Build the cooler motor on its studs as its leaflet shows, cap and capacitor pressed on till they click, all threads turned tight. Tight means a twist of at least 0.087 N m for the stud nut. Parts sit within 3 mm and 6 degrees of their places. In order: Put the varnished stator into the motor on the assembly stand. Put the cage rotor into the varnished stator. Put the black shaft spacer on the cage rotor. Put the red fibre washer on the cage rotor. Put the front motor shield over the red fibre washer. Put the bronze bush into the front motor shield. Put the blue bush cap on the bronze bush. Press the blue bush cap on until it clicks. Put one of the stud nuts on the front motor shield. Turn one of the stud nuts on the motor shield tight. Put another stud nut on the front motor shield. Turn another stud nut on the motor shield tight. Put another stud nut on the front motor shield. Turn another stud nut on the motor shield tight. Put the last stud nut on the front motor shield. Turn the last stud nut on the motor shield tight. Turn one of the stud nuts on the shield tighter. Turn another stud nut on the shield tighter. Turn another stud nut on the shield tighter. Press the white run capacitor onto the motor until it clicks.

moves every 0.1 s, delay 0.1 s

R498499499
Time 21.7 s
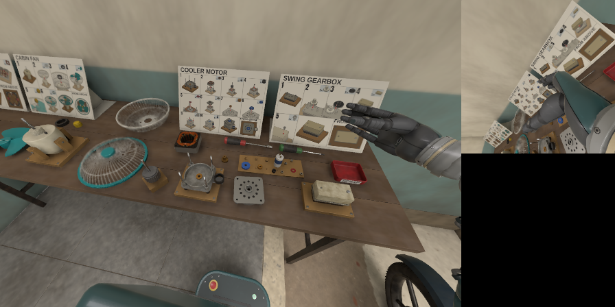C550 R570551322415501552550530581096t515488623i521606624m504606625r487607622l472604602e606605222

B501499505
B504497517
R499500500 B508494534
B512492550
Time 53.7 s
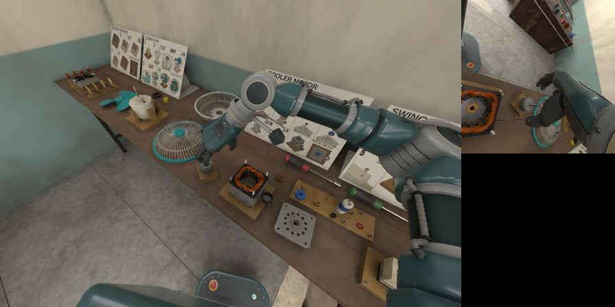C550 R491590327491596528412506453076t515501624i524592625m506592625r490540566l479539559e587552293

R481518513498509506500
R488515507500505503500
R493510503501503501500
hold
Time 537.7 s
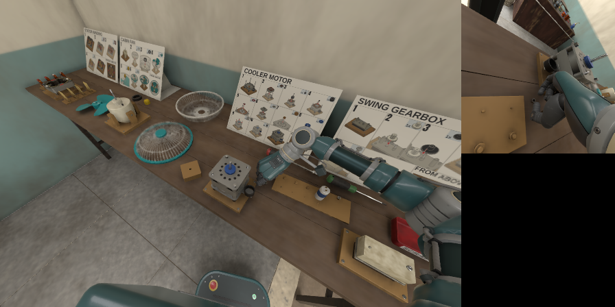C550 R537633327493599513412500453009t517529606i518564607m506544574r490540566l478539560e605575271

hold
R499504500
R499508500
R499510500
R499509500
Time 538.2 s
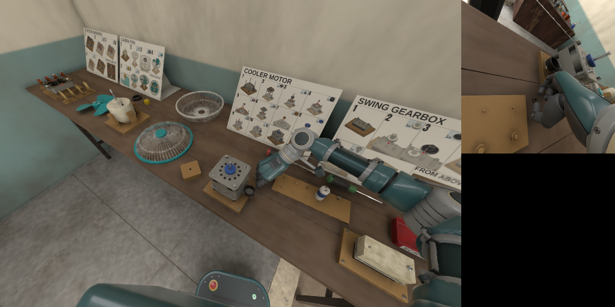C550 R537636328493599512412500453009t517530606i518564608m506543574r490540566l478539560e605576271

R499507500
R499504500
R499502499
hold
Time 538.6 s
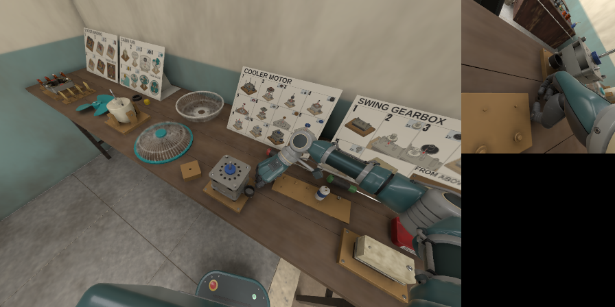C550 R537638328493599513412500453009t517530606i518564608m506543574r490540566l478539560e604577271

hold
hold
hold
R499501499
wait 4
R499501499
Ri499501501
hold
hold
hold
Rt501500500
hold
Ri499501502
hold
hold
R500501500t500500501
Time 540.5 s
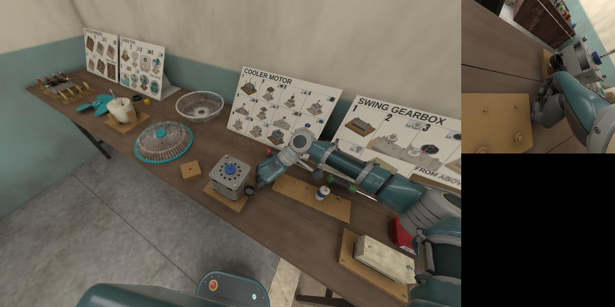C550 R537639328493599512412500453008t518530606i518563608m506543574r490540566l478539560e604577271

Ri499502502e500497502
hold
Ri499502501
R499501500
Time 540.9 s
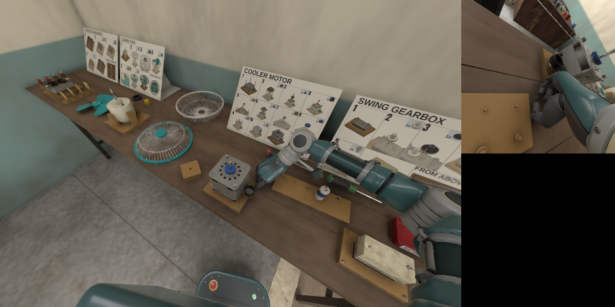C550 R537638328493599512412500453008t518530607i518564608m506543574r490540566l478539560e604576272

hold
Rt500503500i500498501
Rt500505499i501495500
hold
Ri501495500
Rt500501500i500495500
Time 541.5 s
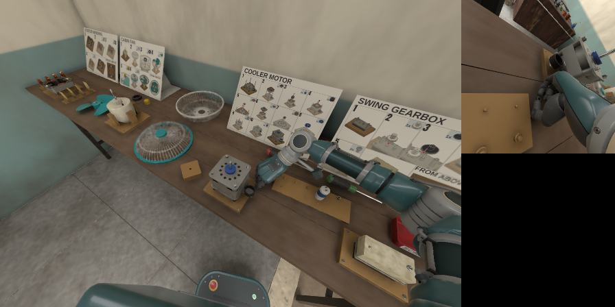C550 R537639328493599512412500453002t518534606i518560607m506543574r490540566l478539560e604576272

Rt500501500
Rt500498500i499500500
Rt500501499i500499499m500500499r500500499l501500499
Rt501503498i501497498m500500497r500500497l501500497
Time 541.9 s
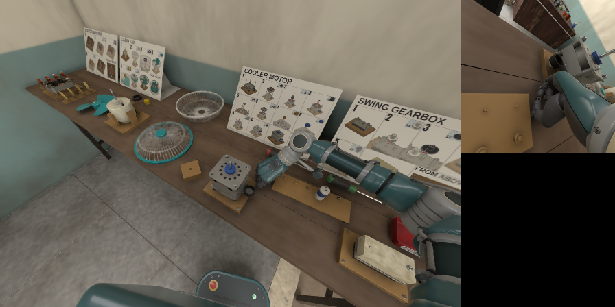C550 R537639328493599512412500453001t517534606i518558607m506543574r490540566l478539560e604576272

hold
Ri501496499m500500497r500500497l501500497
Rt500503499m500500497r500500497l501500497
Ri500496499m500500497r500500497
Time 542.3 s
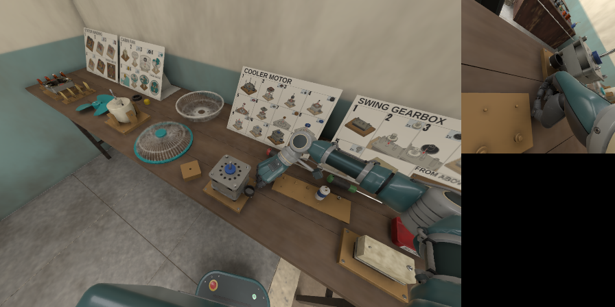C550 R537639328493599512412500453000t518535605i519557607m506543570r490540563l479539557e604576272

Rm500500497r500500497l500500498
Rt500504499m500500497r500500497l500500498
Ri501496499m500500497l500500498
Rm500500497r500501497l500501498
